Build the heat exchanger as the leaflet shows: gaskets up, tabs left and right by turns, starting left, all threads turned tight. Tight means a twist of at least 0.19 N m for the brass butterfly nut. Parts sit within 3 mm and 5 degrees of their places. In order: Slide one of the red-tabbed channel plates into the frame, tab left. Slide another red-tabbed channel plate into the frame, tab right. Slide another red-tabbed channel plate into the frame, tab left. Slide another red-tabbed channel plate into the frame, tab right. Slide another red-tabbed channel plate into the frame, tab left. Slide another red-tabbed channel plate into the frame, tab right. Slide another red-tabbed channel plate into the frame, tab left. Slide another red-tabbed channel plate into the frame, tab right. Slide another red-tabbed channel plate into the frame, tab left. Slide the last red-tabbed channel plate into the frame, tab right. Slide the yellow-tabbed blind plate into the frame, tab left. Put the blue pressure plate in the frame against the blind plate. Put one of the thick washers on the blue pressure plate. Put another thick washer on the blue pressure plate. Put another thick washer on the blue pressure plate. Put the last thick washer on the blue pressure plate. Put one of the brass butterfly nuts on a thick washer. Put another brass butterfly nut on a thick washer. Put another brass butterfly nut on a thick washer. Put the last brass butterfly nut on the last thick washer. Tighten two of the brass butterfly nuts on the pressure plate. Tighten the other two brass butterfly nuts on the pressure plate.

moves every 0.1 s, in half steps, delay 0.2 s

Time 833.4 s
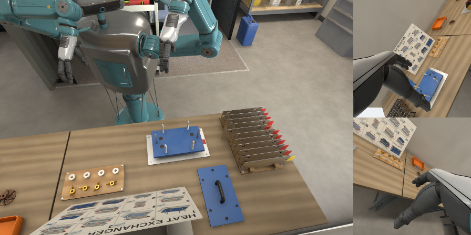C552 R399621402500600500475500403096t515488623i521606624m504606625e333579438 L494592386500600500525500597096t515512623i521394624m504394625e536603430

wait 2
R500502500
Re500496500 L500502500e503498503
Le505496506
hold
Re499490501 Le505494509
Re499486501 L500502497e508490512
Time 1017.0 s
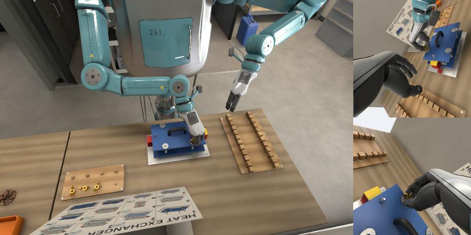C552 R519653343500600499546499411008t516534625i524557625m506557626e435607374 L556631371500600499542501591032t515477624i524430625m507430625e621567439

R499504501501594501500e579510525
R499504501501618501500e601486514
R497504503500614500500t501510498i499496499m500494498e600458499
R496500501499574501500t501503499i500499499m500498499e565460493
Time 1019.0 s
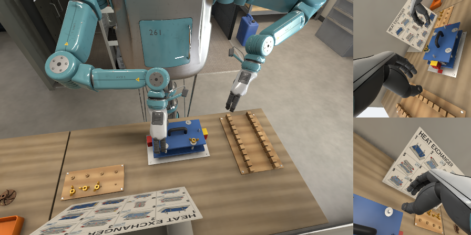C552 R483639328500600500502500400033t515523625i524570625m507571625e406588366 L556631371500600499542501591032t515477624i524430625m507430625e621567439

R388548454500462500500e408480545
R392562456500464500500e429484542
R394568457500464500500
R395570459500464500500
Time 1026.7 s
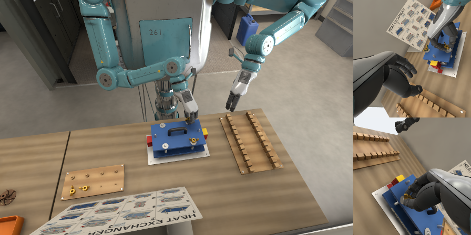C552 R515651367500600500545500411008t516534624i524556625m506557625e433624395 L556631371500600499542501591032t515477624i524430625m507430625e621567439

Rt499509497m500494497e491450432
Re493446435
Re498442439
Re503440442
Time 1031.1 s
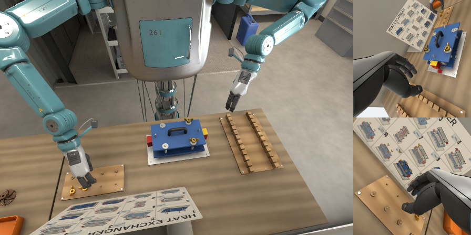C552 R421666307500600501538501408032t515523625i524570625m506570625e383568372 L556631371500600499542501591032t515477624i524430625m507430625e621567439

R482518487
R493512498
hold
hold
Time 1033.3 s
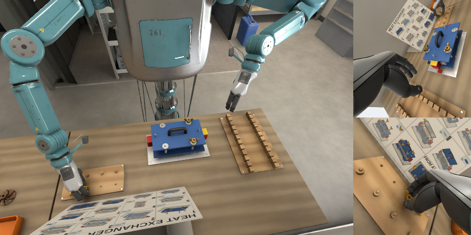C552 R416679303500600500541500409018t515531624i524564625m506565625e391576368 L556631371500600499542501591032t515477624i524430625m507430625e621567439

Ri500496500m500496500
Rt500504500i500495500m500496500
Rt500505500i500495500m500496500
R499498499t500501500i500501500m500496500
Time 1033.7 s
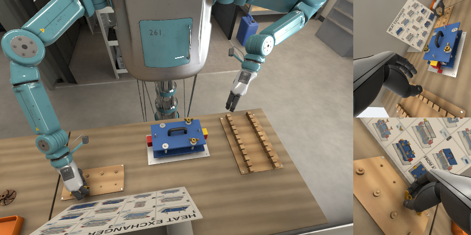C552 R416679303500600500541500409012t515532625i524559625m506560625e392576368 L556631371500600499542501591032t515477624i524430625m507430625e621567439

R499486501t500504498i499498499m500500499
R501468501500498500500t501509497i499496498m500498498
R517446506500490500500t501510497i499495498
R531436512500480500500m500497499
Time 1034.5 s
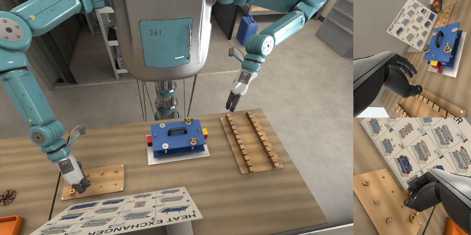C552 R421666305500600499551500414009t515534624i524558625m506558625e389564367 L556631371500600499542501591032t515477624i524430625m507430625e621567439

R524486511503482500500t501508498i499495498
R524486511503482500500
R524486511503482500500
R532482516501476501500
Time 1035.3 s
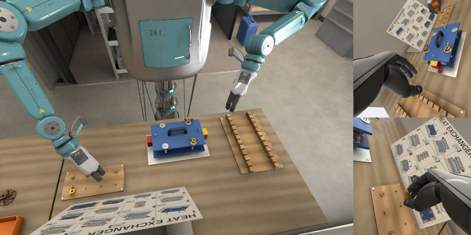C552 R437658313500600500582500443009t515534624i524558625m506558625e392556365 L556631371500600499542501591032t515477624i524430625m507430625e621567439

R607450550501422499500t501511497i499494498m500496498e532504484
R607454550501422499500t502512496m500495497e540514481
R606464548500422500500e560514476
R606478548500424500500t501509497m499496498e583516471
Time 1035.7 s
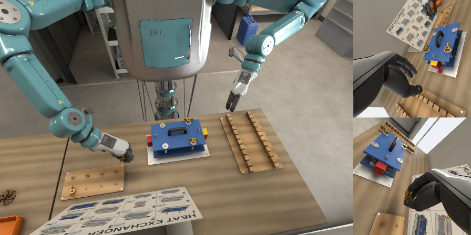C552 R461647324500600500600500497009t515534624i524558625m507558625e400556361 L556631371500600499542501591032t515477624i524430625m507430625e621567439

R602496547500428500500t501510497
R592512542500434500500t501511497m499495498
R573528533501448499500
R549538523501464499500i498493498
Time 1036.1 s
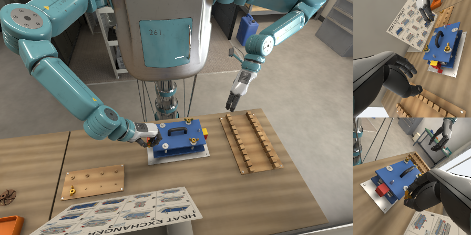C552 R480643333500600500590500544008t515534624i524558625m506558625e413558357 L556631371500600499542501591032t515477624i524430625m507430625e621567439

R525534512500482500500
R510522505
R501510501499498499500t501508498i499495498m500498499
R500504500
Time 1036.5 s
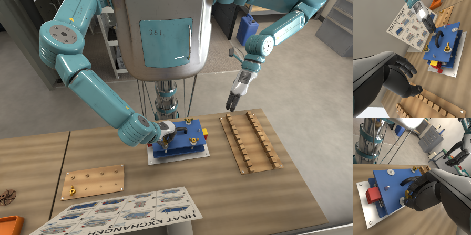C552 R492650338500600500573500568008t515534624i524558626m506557624e429567356 L556631371500600499542501591032t515477624i524430625m507430625e621567439

R499500499500500500500
hold
R500500500
R499502499
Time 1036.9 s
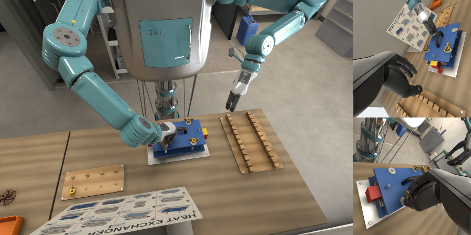C552 R492651338500600500573500569009t515534624i524558625m506558625e429567356 L556631371500600499542501591032t515477624i524430625m507430625e621567439

R499504499
R499506499
R499510499
R499510499
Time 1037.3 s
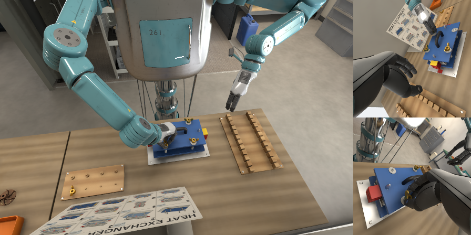C552 R492652338500600500573500569009t515534624i524558625m506558625e429568356 L556631371500600499542501591032t515477624i524430625m507430625e621567439

R500508500499512501500
R500504500499554501500
R500502500500596500500t502509497m500496499
R500502500500618500500t503511497i499495499
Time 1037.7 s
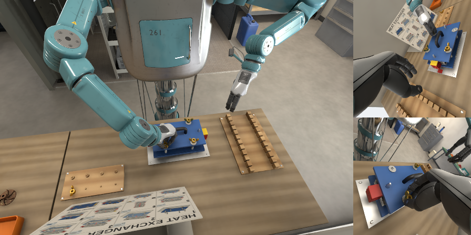C552 R491654338499600499583501556008t514534624i524557625m506558625e426567356 L556631371500600499542501591032t515477624i524430625m507430625e621567439

R500502500500610500500t503512496i498494498m500495498
R500500500500568497500
Re503486500
Re492510500
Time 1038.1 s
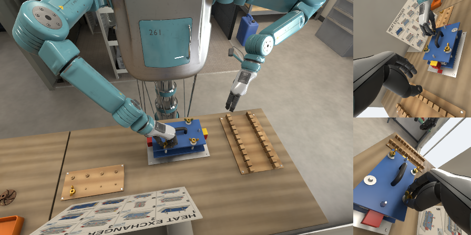C552 R492653338500600500599500488008t514535624i524557625m506558625e422553356 L556631371500600499542501591032t515477624i524430625m507430625e621567439

Re487510501
Re487512501
Re484518501
Re480522502
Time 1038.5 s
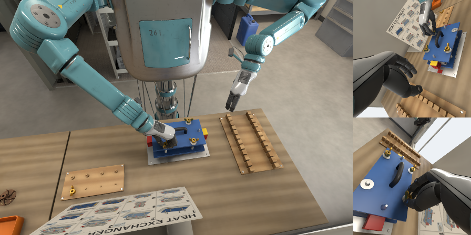C552 R492653338500600500599500487008t514535624i524557625m506558625e420555356 L556631371500600499542501591032t515477624i524430625m507430625e621567439

Re479522504
Re474530505
Re469540508
Rt504511497e464548512
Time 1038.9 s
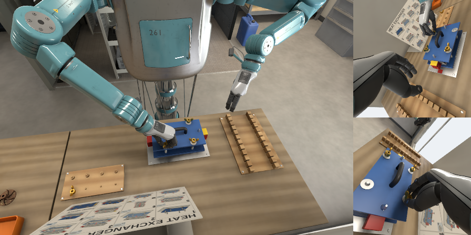C552 R492653338500600500599500487008t514535624i524557625m506558625e415560357 L556631371500600499542501591032t515477624i524430625m507430625e621567439

Re468552513
Re471556516
Re474560519
Re477560522
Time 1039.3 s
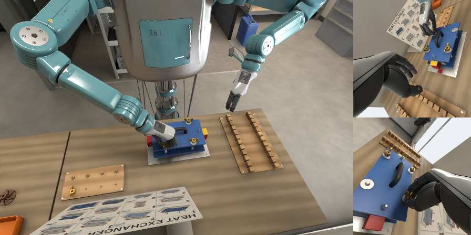C552 R492653338500600500599500487008t515534624i524557625m506558625e408571360 L556631371500600499542501591032t515477624i524430625m507430625e621567439

Re481558523
Re488560525
Re492560527
Re496560528
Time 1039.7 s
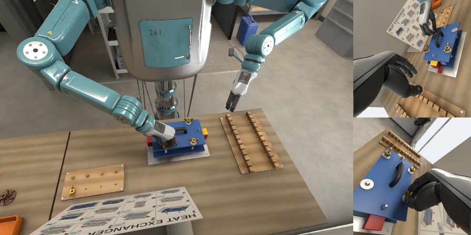C552 R492653338500600500599500487008t515534624i524557625m506558625e405580363 L556631371500600499542501591032t515477624i524430625m507430625e621567439

Re501560530
Re506560533
Re512558533
Re517556536
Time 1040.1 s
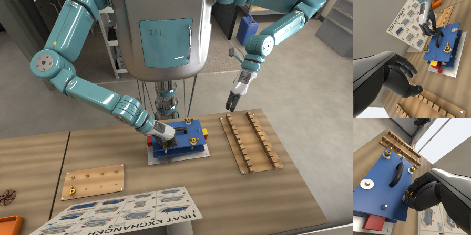C552 R491653338500600500599500487008t515535624i524558625m506558625e404596371 L556631371500600499542501591032t515477624i524430625m507430625e621567439

Rt502507498i499495499m500497499e519550532
R500500500t500502500i500499500m500499500
R500498500t500499500i500501500m500501500
Rt500499500i500501500m500501500
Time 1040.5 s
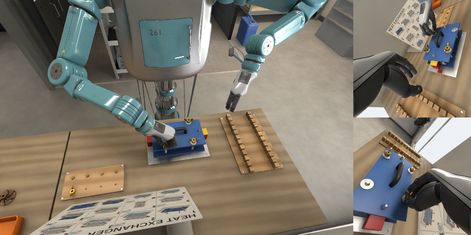C552 R491653338500600500599500487009t515534624i524558626m506558625e407606377 L556632371500600499542501591032t515477624i524430625m507430625e621567439

R500496500t500498500i500502500m500502500
R500488500t500497500i500502500m500503500
R496476498500504500500t500494500i500508500m500507500
R489462494500510500500t500492500i500510500m500509500
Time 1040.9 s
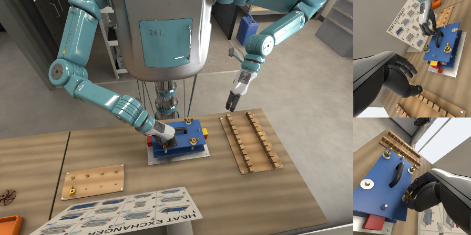C552 R491652338500600500599500487014t515532625i524561626m506561625e407605377 L556631371500600499542501591032t515477624i524430625m507430625e621567439

R472454488500520500500
R447462476500538500500e460496516
R430476470500552500500e473534547
R426490468500554500500e509576574
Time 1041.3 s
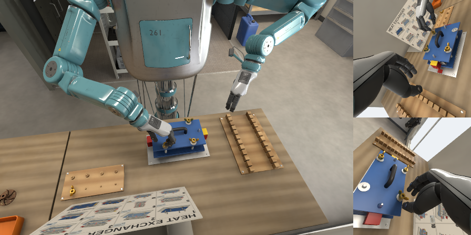C552 R485644335500600500596500471031t515524625i524570626m506570625e401603378 L556631371500600499542501591032t515477624i524430625m507430625e621567439

R427502470500554500500e539590582
R422512467500558500500e557582581
R411522461500566503500e571570578
R399532457500574503500e586558570
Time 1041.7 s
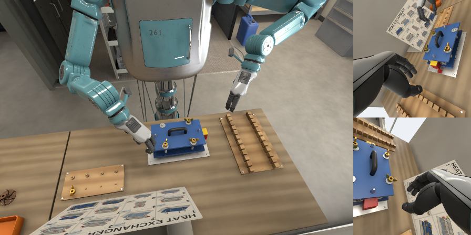C552 R469643328501600500576499435031t515524625i524571626m506570625e406619394 L556631371500600499542501591032t515477624i524430625m507430625e621567439

R403536462501568501500e582540555
R438526478501540501500e550520530
R479512492500514503500
hold
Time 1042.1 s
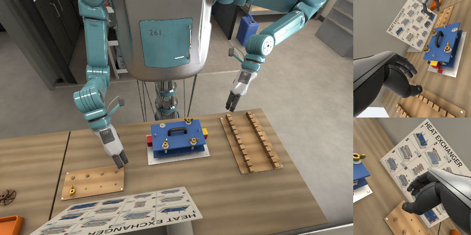C552 R452649320501600500543500410031t515524625i524571626m506570625e419627404 L556631371500600499542501591032t515477624i524430625m507430625e621567439

hold
hold
hold
R498492507500496500500
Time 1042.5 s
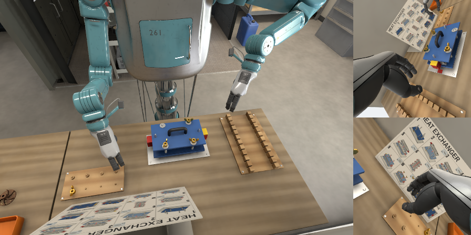C552 R451649320500600500540500408031t515524625i524571626m506570625e421628405 L556631371500600499542501591032t515477624i524430625m507430625e621567439

R497482514500494500500
R494464525500490500500
R489450535500484500500
R488442539500482500500
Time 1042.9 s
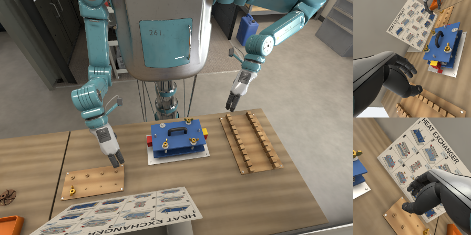C552 R450645323500600500544500410031t515524625i524571626m506570625e420628405 L556631371500600499542501591032t515477624i524430625m507430625e621567439

R488444536501482499500
R491458528501486499500
R495474518500492500500
R497488508
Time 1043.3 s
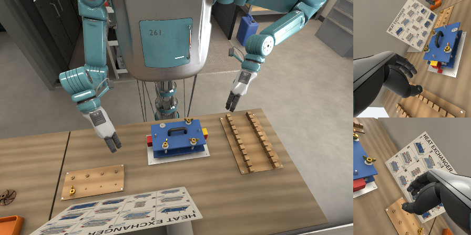C552 R448634330500600500555500416031t515524625i524571626m506570625e415627405 L556631371500600499542501591032t515477624i524430625m507430625e621567439

hold
R500500500
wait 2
R503500500499498499500
R506498497497494497500
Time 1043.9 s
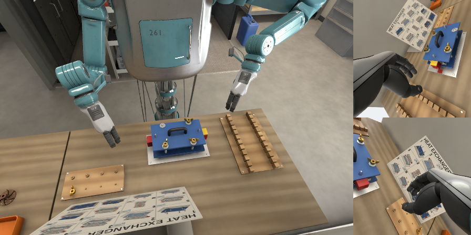C552 R447633332500600500556500417031t515524625i524571626m506570625e415627405 L556631371500600499542501591032t515477624i524430625m507430625e621567439

R513496496493490496500e493500501
R521492494489486491500e490500504
R529490492485482487500e491500508
R533484491479478484500e493502510
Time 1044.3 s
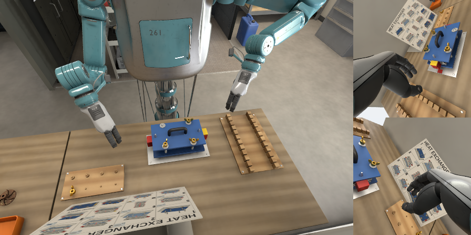C552 R450632331503600496560495420031t515524625i524571626m506570625e414627405 L556631371500600499542501591032t515477624i524430625m507430625e621567439

R538478491477476481500e491502511
R543472490472476477500e490502512
R544464491468476472500e487502515
R544454494464478468500e487502518
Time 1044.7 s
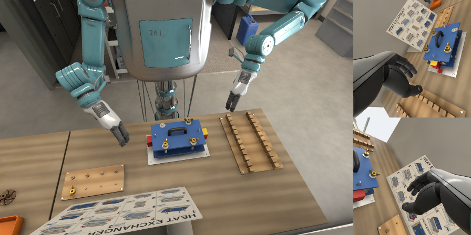C552 R456629329515598485569479431031t515524625i524571626m506570625e412627406 L556631371500600499542501591032t515477624i524430625m507430625e621567439

R541444494461480465500e487502518
R536436494460484461500e484502518
R524430491460492458500e482502519
R509424489460500455500e482500522
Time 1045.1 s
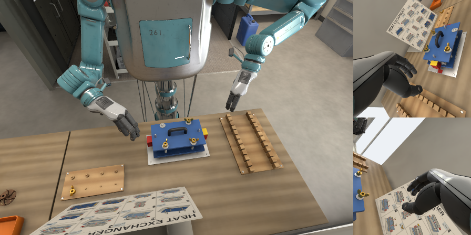C552 R468617326543582463570443456031t515524625i524571626m506570625e409628410 L556631371500600499542501591032t515477624i524430625m507430625e621567439

R492420486463510452500e484500524
R472422479467520451500e482500525
R451430472475530450500e481500523
R429446463482538451500e481498523
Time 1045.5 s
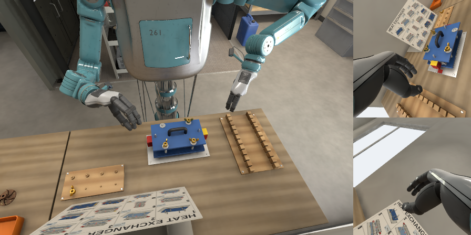C552 R469599323564551443544414474031t515524625i524571626m506570625e405628415 L556631371500600499542501591032t515477624i524430625m507430625e621567439

R408468458491546456500e482498525
R392494453504554461500e482498525
R382522454517560465500e484498524
R380550457528562471500e485496522
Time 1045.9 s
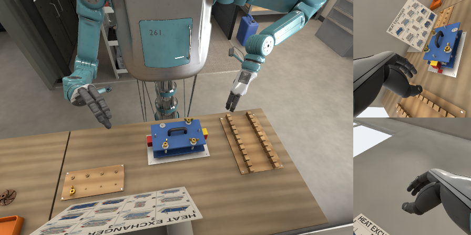C552 R453588314556523420506403476031t515524625i524571626m506570625e400627420 L556631371500600499542501591032t515477624i524430625m507430625e621567439

R378568461536562477500e488496514
R384572467542560483500e494498500
R393568474546556487500e499498487
R407566483548550490500e503498477
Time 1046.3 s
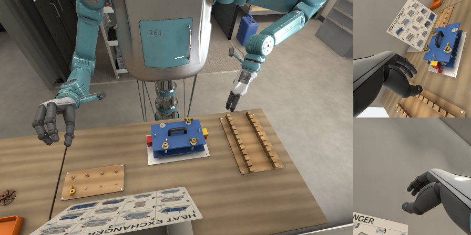C552 R426600304522534409473412461031t515524625i524571626m506570625e397626422 L556631371500600499542501591032t515477624i524430625m507430625e621567439

R421572495551544493500e505498476
R439578508554536493500e505498476
R456576520557528493500e506498475
R471564525557520493500e508498471
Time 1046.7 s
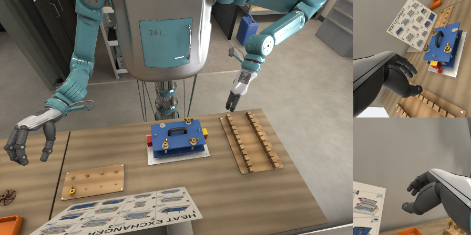C552 R406616302496564424452432445031t515524625i524571626m506570625e398625418 L556631371500600499542501591032t515477624i524430625m507430625e621567439

R484548526553514494500e509496466
R494532525547510494500e512494464
R501522524543506493500e514494462
R506516524540500493500e512494464
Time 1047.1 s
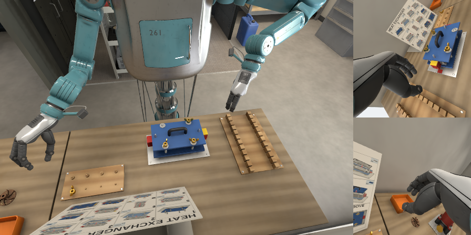C552 R400630308491589455441459430031t515524625i524571626m506570625e400625412 L556631371500600499542501591032t515477624i524430625m507430625e621567439

R511512526537498493500e511494468
R512508524533496494500e509492472
R512504522527494494500e508492476
R512502519523494495500
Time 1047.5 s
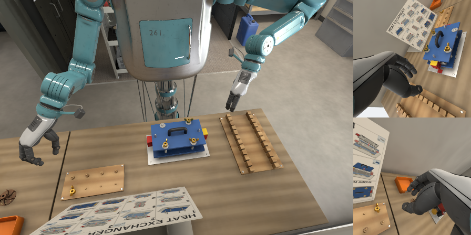C552 R402633315496598482439483422031t515524625i524571626m506570625e402623405 L556631371500600499542501591032t515477624i524430625m507430625e621567439

R511502517519496496500
R508500512513496496500
R504500507507498499500
hold
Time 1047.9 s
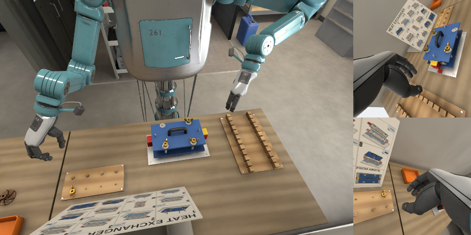C552 R405634319499600498442498418031t515524625i524571626m506570625e403622402 L556631371500600499542501591032t515477624i524430625m507430625e621567439

hold
hold
R500514489501502499500
R501532477501504499500
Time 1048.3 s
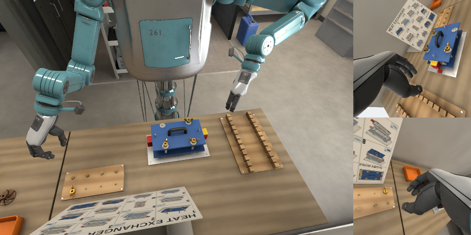C552 R405634320499600500443500418031t515524625i524571626m506570625e403622402 L556631371500600499542501591032t515477624i524430625m507430625e621567439

R501560458500508500500
R500584442500512500500
R501598434499514499500
R502602435497514500500
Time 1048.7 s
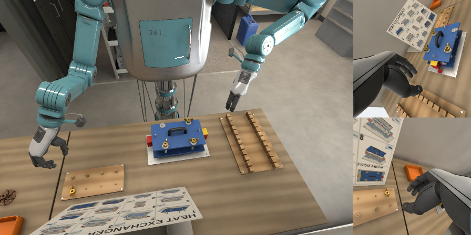C552 R405646312500600501438501421031t515524625i524571626m506570625e407622398 L556631371500600499542501591032t515477624i524430625m507430625e621567439

R503594448499512501500
R501580463499508501500
R501556480497504500500
R499534493
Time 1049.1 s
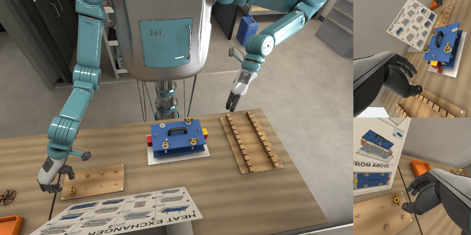C552 R406665301500600501432501427031t515524625i524571626m506570625e414620391 L556631371500600499542501591032t515477624i524430625m507430625e621567439

R500516500
hold
hold
hold
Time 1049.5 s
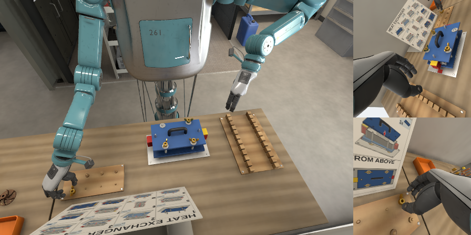C552 R406670300500600500431500427031t515524625i524571626m506570625e415620391 L556631371500600499542501591032t515477624i524430625m507430625e621567439

R500506500500502500500t501502500i500497500m501498500
R499516499
R499526499
R500534500500502500500t500503500i500496500m500497500
R500532500t500505500i500493500m500495500
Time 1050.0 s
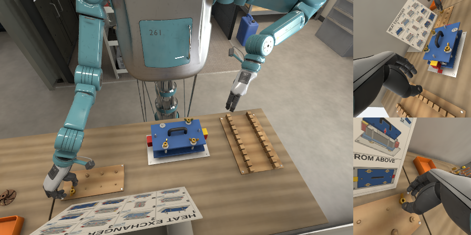C552 R405672300500600500431500428028t515526625i524568626m507568625e415620391 L556631371500600499542501591032t515477624i524430625m507430625e621567439

R500524500t500505500i500493500m500495500
R500514500t500505500i500493499m500495500
Rt500504500i500493499m500495500
Rt500505500i500494500m500495500
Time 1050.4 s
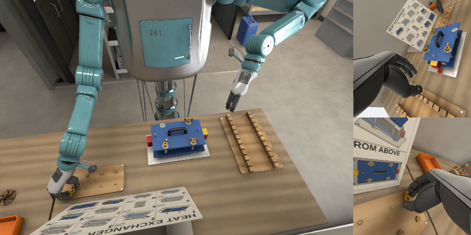C552 R405678300500600500430500429017t515530625i524561626m507563625e417620390 L556631371500600499542501591032t515477624i524430625m507430625e621567439

R500500500t500502499i499499499m500499499
Rt501506498i499498499m499498499
Rt502510497i498496498m499496498
Rt502511497i499494498m499495498
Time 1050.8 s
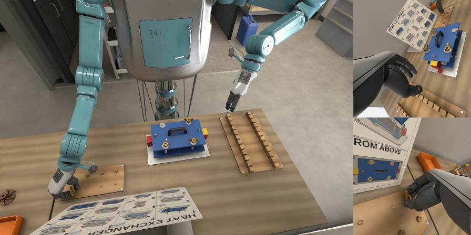C552 R405679300500600500430500428012t515532625i524558626m507560625e417620390 L556631371500600499542501591032t515477624i524430625m507430625e621567439

R500496500i498492497m500494498
R500482500
R503468503500498500500
R511450509499488501500t501508498i499493498m500498499
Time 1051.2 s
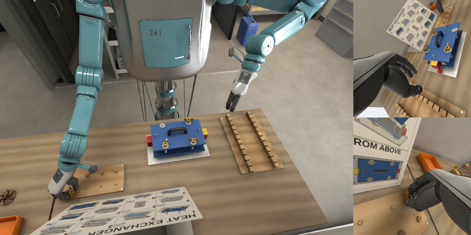C552 R405678300500600500430500429009t515535624i524558626m506559625e416620390 L556631371500600499542501591032t515477624i524430625m507430625e621567439

R522442518500476500500t501506498i499494498m500499499
R540448531501456501500t501507498
R557458543501438501500t502509497i499493498m500498499e453516552
R568466551500426500500t502510497m500497499
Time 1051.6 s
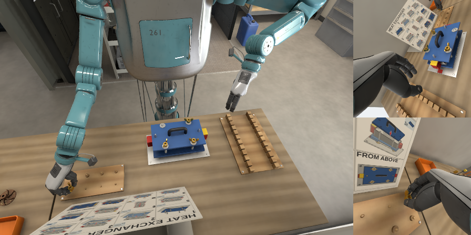C552 R409667302500600500440500420009t515534624i524558625m506558625e412623396 L556631371500600499542501591032t515477624i524430625m507430625e621567439

R572470553501422499500i498492497
R572472553501422499500
R572472553501422499500t502510497
R573472554501422499500
